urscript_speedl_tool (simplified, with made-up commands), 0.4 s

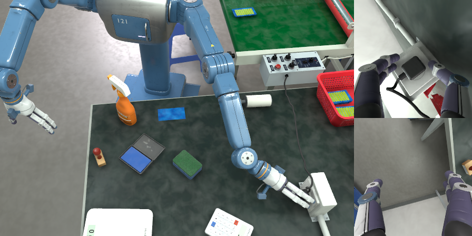R -510 884 596, 0 100 0, 98 0 -21, 126, tips 0 -75 146, 12 74 147, -12 74 147. L 410 966 360, 83 34 -45, 2 78 63, 63, tips 0 41 145, 12 -35 146, -12 -43 146. Camera 1776, 0 82 58, 100 0 0

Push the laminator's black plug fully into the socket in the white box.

right: speedl(in_tool([0.000, 0.000, 0.000, 0.00, 0.00, 0.00]), a=5)
right: rq_move(0)
right: set_thumb([0.000, 0.000, 0.000])
right: set_index([0.000, 0.000, 0.000])
right: set_middle([0.000, 0.000, 0.000])
left: speedl(in_tool([0.021, -0.017, -0.065, 0.05, 0.05, 0.00]), a=5)
left: rq_move(137)
left: set_thumb([0.000, -0.014, -0.001])
left: set_index([0.000, 0.000, 0.000])
left: set_middle([0.000, 0.027, 0.000])
